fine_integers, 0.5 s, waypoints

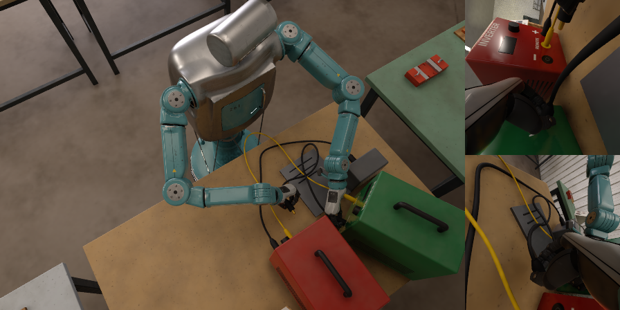R 531 -63 67, 37 3 -93, -8 100 0, 17, tips 17 30 124, 21 63 125, 5 61 125. L 688 53 65, 60 13 -79, -42 89 -18, 16, tips 19 -29 125, 19 -60 125, 4 -60 124. Base. Camera 720 -438 1334, -35 23 -91, 57 82 -1
53096,-6256,6674,-1150,27602,178,1740,1690,2970,12393,2130,6269,12539,517,6150,12527,68820,5323,6542,-6181,23999,-390,1589,1877,-2929,12460,1924,-6043,12549,420,-5992,12377,0,0,0

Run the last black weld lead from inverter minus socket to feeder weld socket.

53185,-6159,6633,-1176,27621,184,286,1729,5065,11695,2043,4862,12039,474,5470,12230,68604,5397,6432,-6361,23915,-185,126,2021,-6555,10851,1989,-3632,11485,470,-5043,11995,3,-10,1
